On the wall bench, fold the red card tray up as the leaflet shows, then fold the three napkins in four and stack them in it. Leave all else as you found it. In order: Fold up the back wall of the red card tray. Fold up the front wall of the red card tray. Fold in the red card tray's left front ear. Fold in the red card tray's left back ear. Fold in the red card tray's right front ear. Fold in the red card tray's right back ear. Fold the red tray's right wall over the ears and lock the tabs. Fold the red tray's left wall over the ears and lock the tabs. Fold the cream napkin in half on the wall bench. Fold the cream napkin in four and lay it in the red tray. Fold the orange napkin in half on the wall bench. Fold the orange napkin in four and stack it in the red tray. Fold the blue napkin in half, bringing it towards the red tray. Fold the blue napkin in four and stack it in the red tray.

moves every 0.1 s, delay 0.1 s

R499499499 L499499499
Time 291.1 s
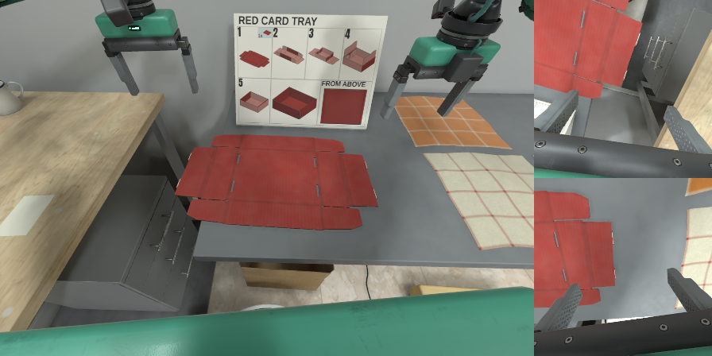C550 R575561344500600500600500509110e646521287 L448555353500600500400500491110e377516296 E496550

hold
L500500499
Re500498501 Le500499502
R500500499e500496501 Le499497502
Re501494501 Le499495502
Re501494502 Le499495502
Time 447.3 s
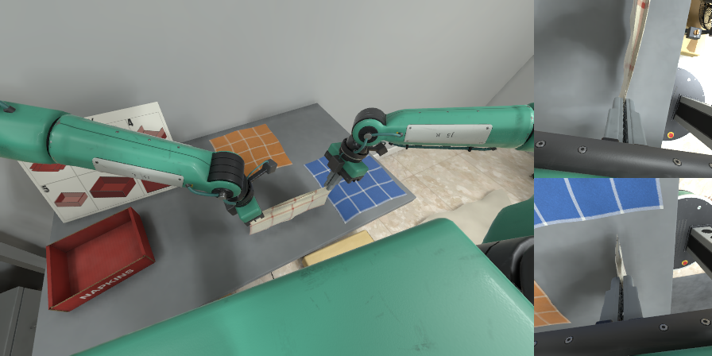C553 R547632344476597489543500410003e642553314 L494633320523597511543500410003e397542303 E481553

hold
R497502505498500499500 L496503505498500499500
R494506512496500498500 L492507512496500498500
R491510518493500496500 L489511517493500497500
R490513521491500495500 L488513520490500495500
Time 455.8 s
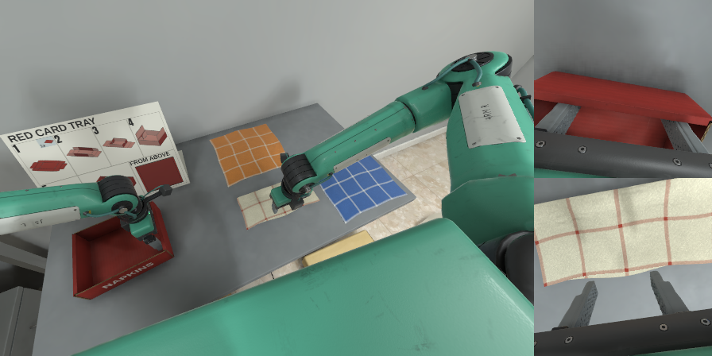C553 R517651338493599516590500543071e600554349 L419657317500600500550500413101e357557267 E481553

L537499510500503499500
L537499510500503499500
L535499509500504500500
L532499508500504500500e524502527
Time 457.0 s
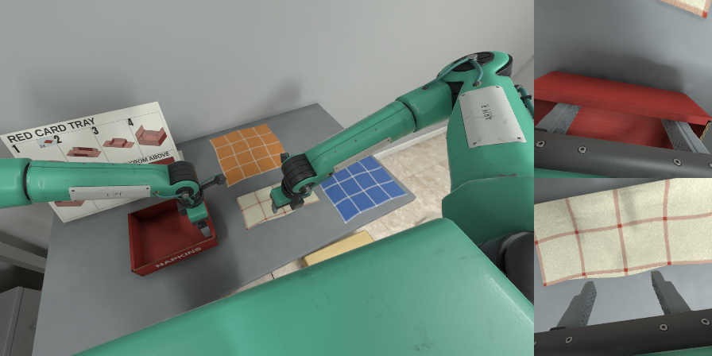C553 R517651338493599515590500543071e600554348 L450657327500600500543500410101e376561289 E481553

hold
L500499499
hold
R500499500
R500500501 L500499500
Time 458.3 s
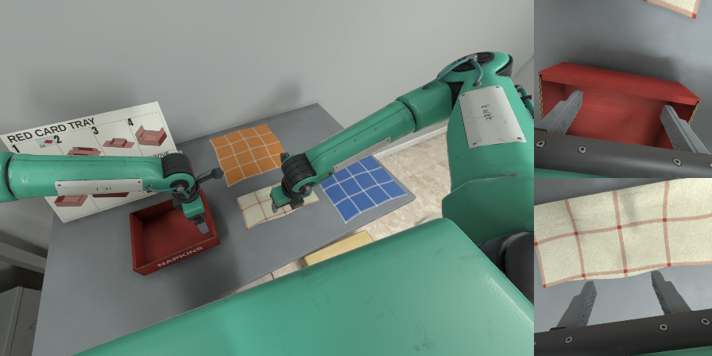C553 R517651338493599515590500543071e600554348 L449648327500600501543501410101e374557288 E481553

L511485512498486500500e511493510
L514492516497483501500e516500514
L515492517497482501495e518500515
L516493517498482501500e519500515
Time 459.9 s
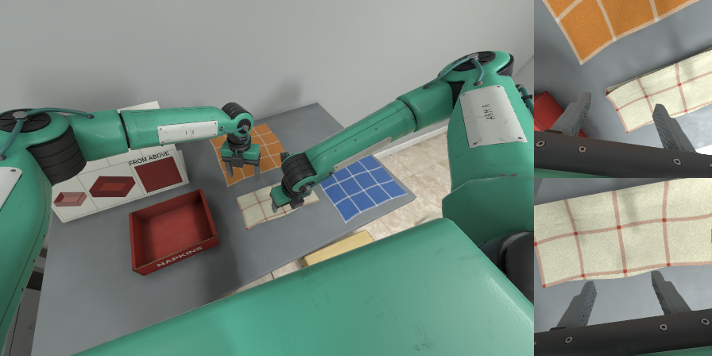C553 R516651338493599515590500543071e600554348 L484642360502599488599497489080e413561310 E481553

L527511506498482501496
L526511503499482501500
L525512501499482501497
R500501499 L523511500498482500500
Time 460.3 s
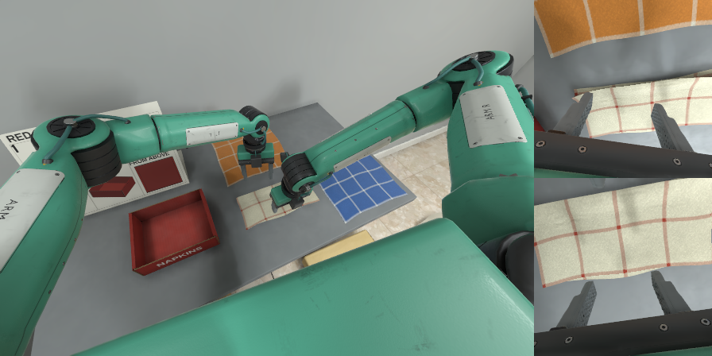C553 R516651338493599515590500543071e600554348 L494647362503599486599498512072e422565312 E481553

R500504499 L522511499498482500497
R500505499 L521510498499483501500
R500505500 L519509498499484501500
L511505498499489500500
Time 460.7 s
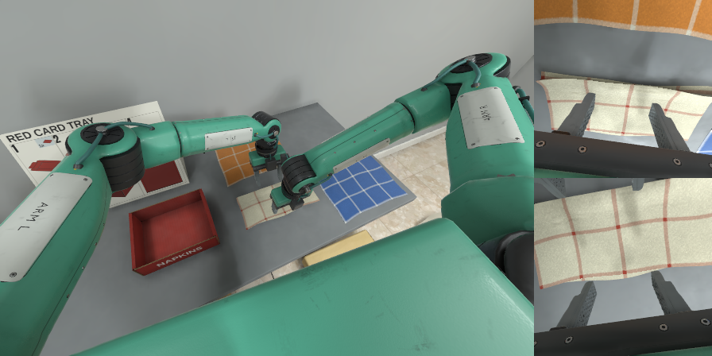C553 R517652338493599515590500543071e600555348 L503652363506599485593500537070e431569313 E481553

L503501499
hold
R499499498
hold
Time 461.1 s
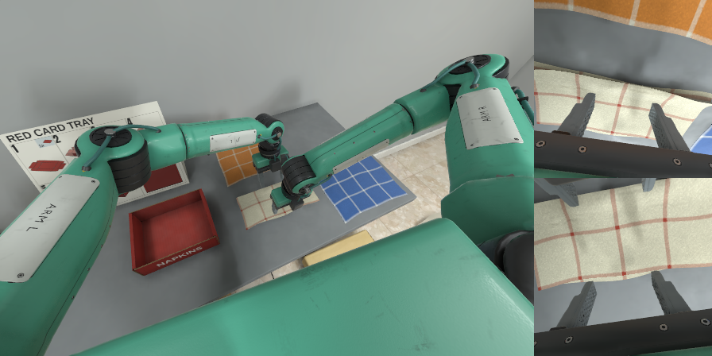C553 R517653338493599515590500543071e600555348 L505653363508598484590500543070e434570313 E481553

hold
L499499498
hold
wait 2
R499507499 L499506498
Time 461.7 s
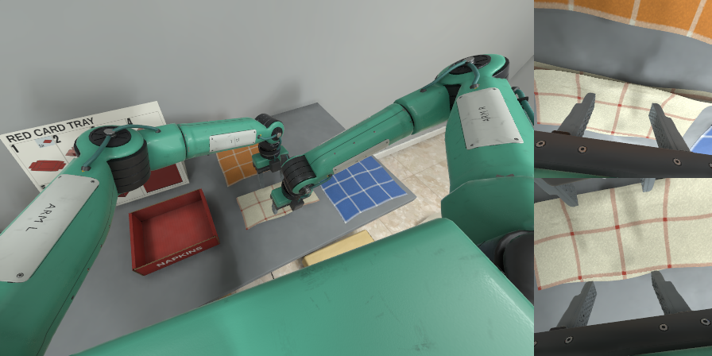C553 R517653338493599515590500543071e600556348 L505653363508598484590500543070e433570313 E481553

R499514499 L500514498
R499518498 L500519498
R499516498 L500517499
R499510498 L500510499
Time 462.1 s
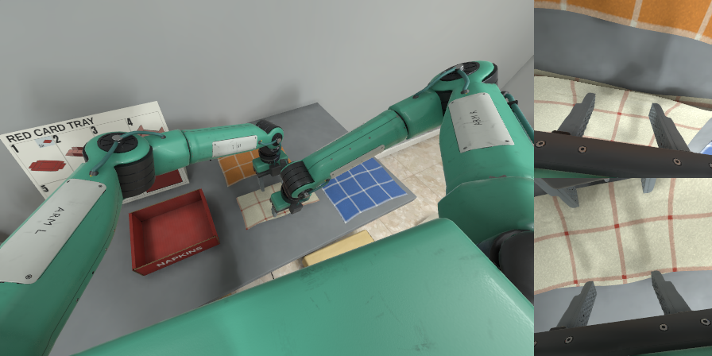C553 R516660338493599515590500543071e598560349 L505660362507598484590500543070e435575312 E481553

hold
Re502503499
R500499499
hold
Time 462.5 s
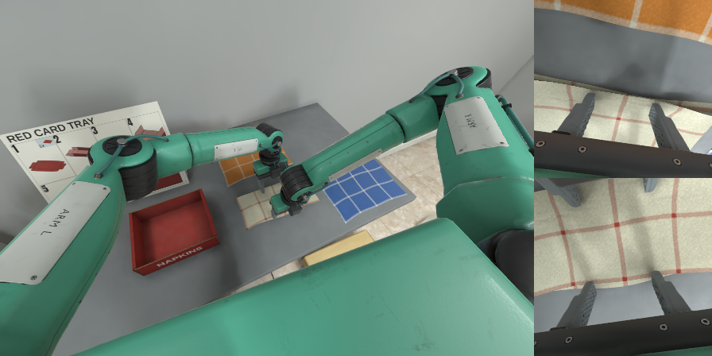C553 R516661338493599515590500543071e598561349 L505661362508598484590500543070e436576312 E481553

hold
R499501499 L499501499
R499503499 L499503499
R499504499 L499505498
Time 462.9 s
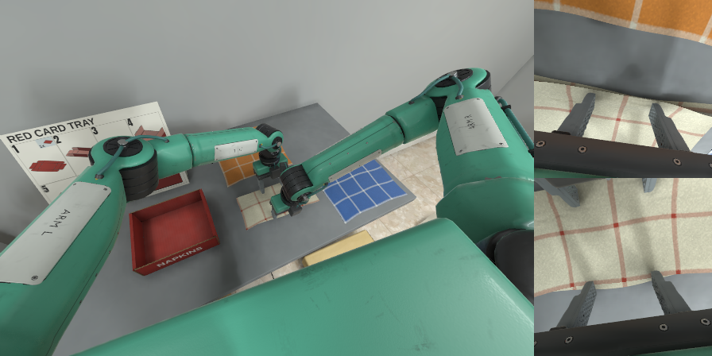C553 R516662338493599515590500543071e598562349 L505662363508598484590500543070e436576312 E481553

R499504499 L499504498
R500503498 L499502499
hold
R500500499500500500497
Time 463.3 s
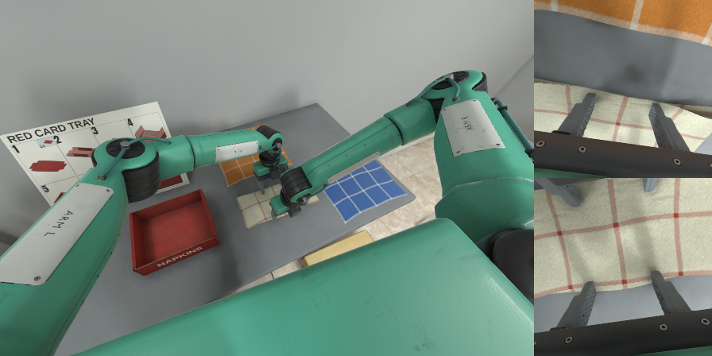C553 R516663338493598516590500543071e598563349 L505663363507598484590500543070e436577312 E481553

R500500499500500500496
R499500499500500500490
R499500499500500500503
hold
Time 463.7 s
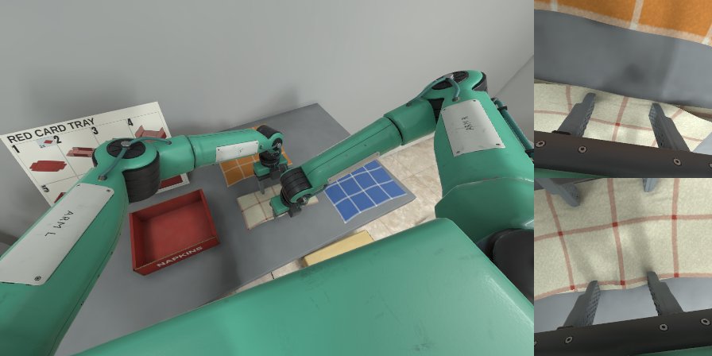C553 R516663338493598516590500543065e597563349 L505663363507598484590500543070e436577312 E481553

hold
hold
R500501499
R499502499500500500492 L499501498500500500492
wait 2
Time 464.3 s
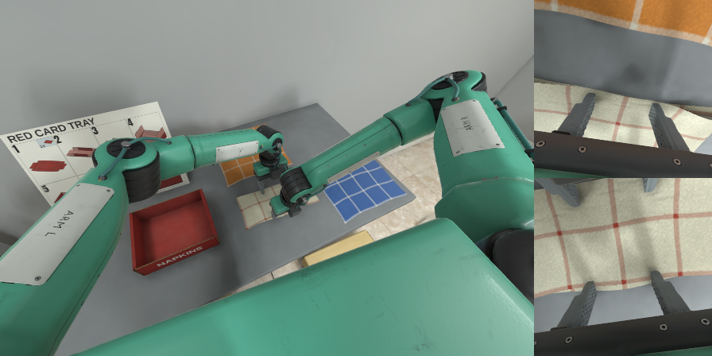C553 R516663339493598516590499543062e597563349 L505663363507598484590501543062e437577313 E481553

hold
R500502500500500501492 L500501499500500499492
hold
R500502499
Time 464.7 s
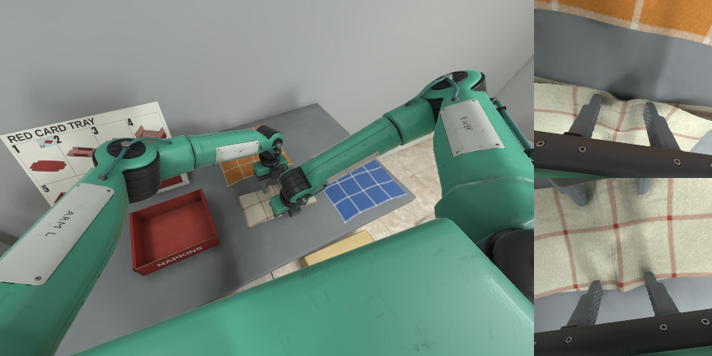C553 R516663339493598516590500543054e597563349 L505663363507598484590500543054e437577312 E481553

hold
R500502499500500500492 L499501499500500500492
hold
hold
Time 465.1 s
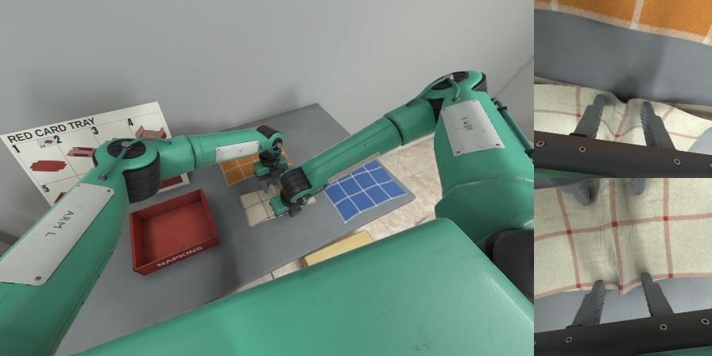C553 R516663339493598516590499543046e597563349 L505663363507598484590501543046e437577312 E481553

hold
R500502499499500500492 L499501499501500500492
hold
hold
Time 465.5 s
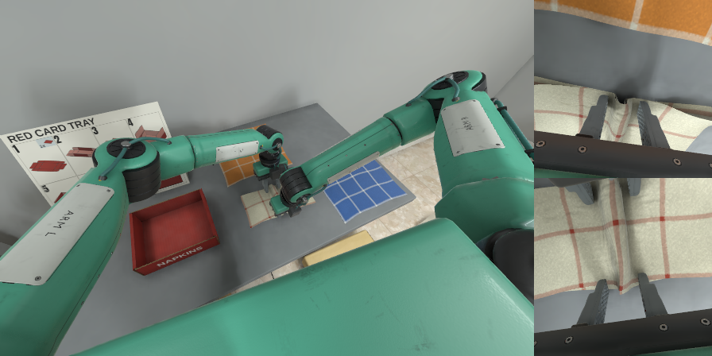C553 R516663339493599516590500543038e598563349 L505663363507599485590500543038e437577313 E481553

hold
R499502499500500500492 L500501499500500499492
hold
L499501498500500500500
hold
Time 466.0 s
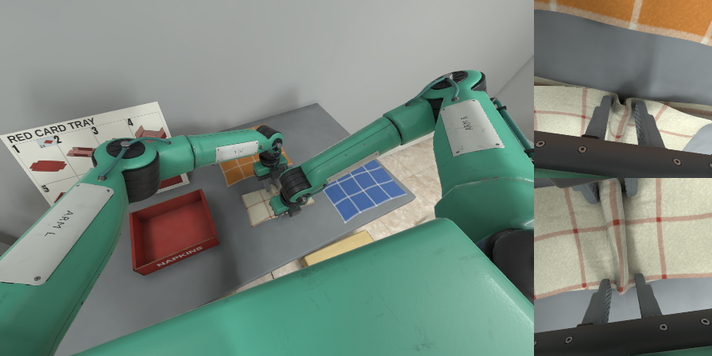C553 R516663339493598516590499543030e597563349 L505663363507599485590500543031e436577312 E481553

hold
R500502499500500501492 L499501498500500500492
hold
hold
hold
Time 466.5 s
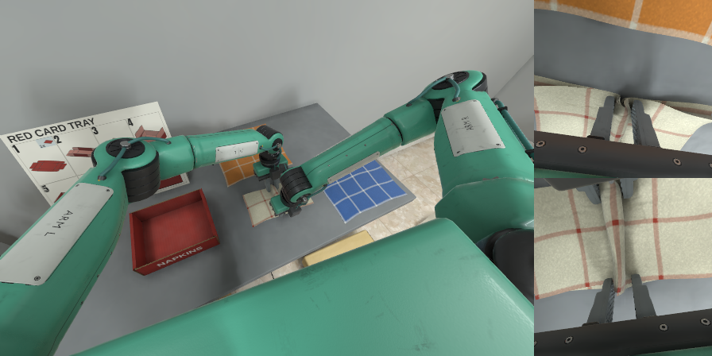C553 R516663339492598516590500543022e598563349 L505663363507599485590500543023e436577313 E481553

R500502499500501500493 L499502499500500500492
hold
hold
hold
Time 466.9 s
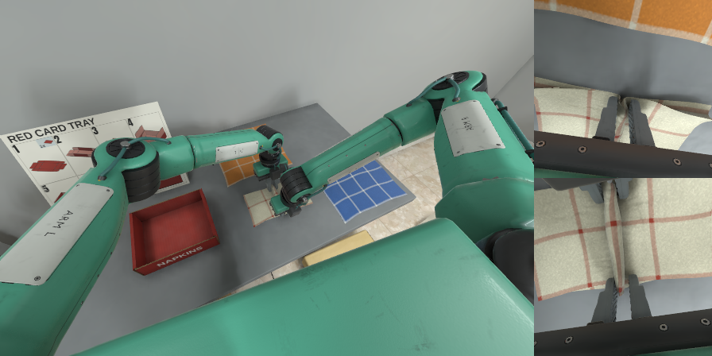C553 R516663339493598516591500542016e598563349 L505663363507599485591500543015e436577313 E481553

R499502498499500500493 L499501498499500500493
hold
L499501499
hold
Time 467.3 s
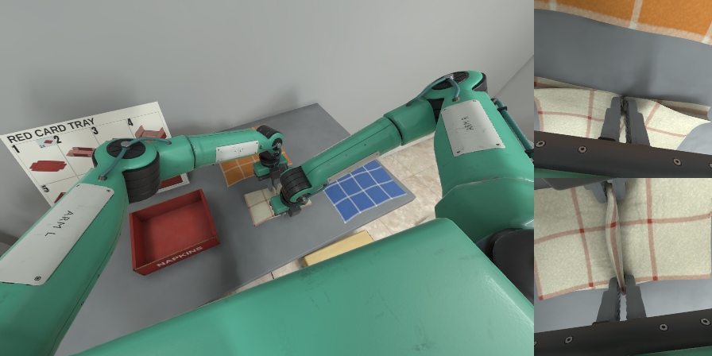C553 R516663339493599516591500542008e598563349 L505663363507598484591500542008e436577312 E481553

R500502499500500500495 L499501499500500500495
hold
hold
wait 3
R500494499 L499494499
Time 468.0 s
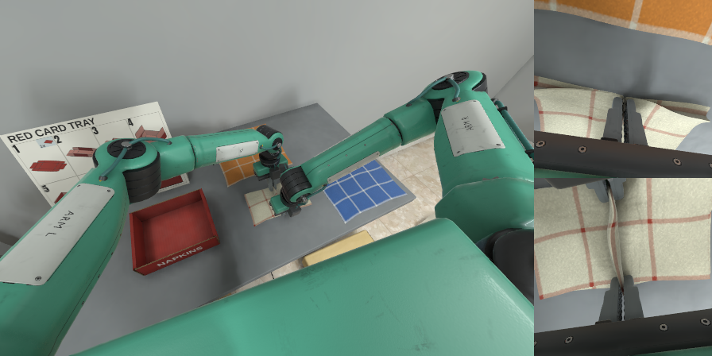C553 R516663339493598516591500542004e598563349 L505663363507598484591500542004e437577313 E481553

R500487498 L499486499
R500482498 L499481499
R500481498 L499480499
R499480498 L499480499
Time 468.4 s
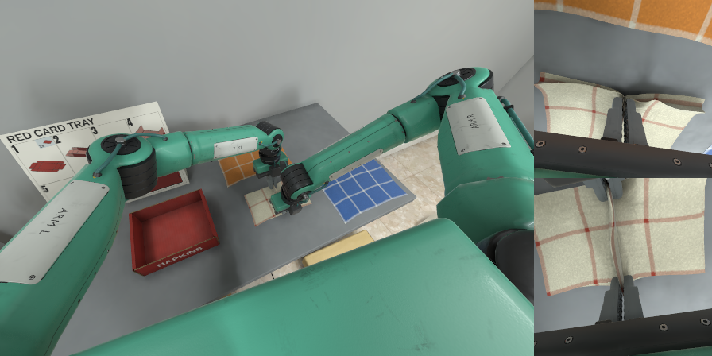C553 R516659338493598516591500542004e599561348 L505659362507598484591500542004e435574312 E481553

R499480499 L499479499
R499478499 L499478499
R499477498 L499477499
R498474498e501482499 L498474498
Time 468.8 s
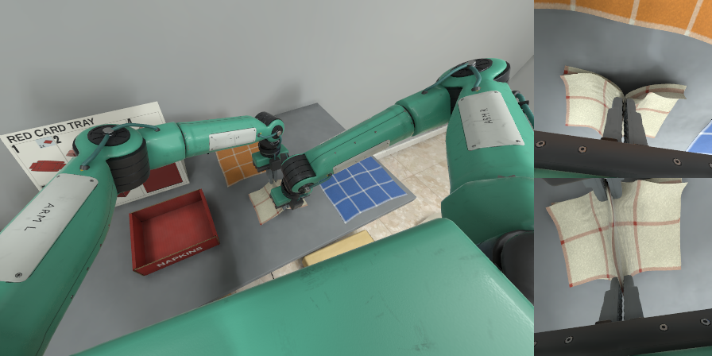C553 R516650338492598516591500542004e602555347 L505649363507598484591500542004e433568313 E481553

R497472497 L497472497
R496471497 L495470497
R494470497 L494470497
R490469497 L490469497
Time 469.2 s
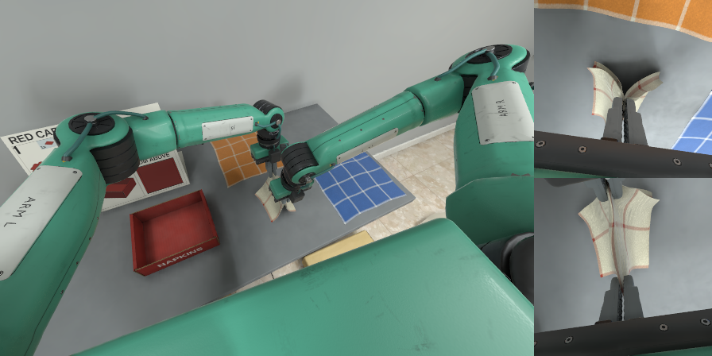C553 R515639338492598516591500542004e602549347 L504639362507598484591500542004e429561314 E481553

R485470495 L485469495
R477470493 L477469494
R469470492e470480509 L469470493
R465475490 L464475491e468483492
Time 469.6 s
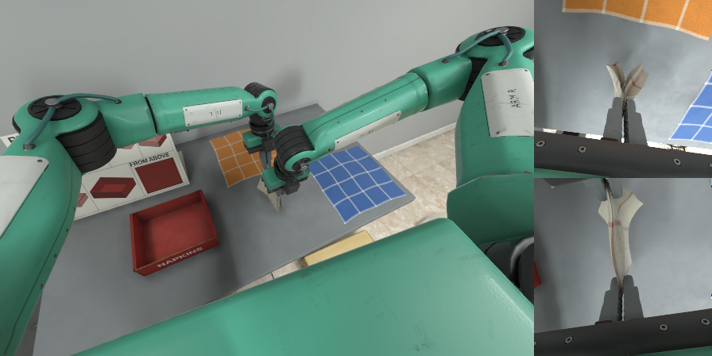C553 R509628336492598516591500542004e597544348 L498627360507598484591500542004e422555313 E481553

R464480488 L463480488500500500500
R463484485 L463483485
R461487482 L461486483
R458489480 L458489481
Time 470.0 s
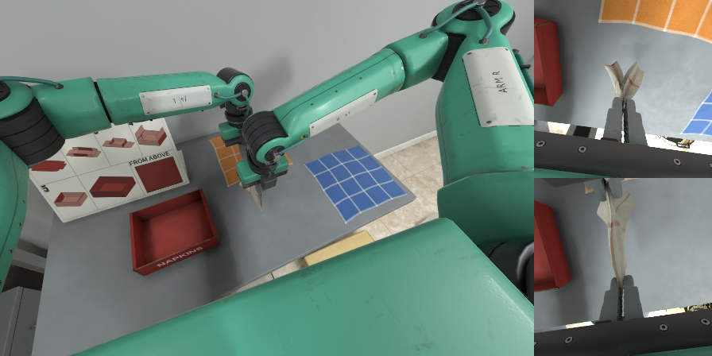C553 R495618332493599516591500542004e581536352 L484618356508598484591500542004e407547308 E481553

R456491478 L456491479
R456493477e447495502 L455493478
R456495478 L455495479
R456497479 L455498480
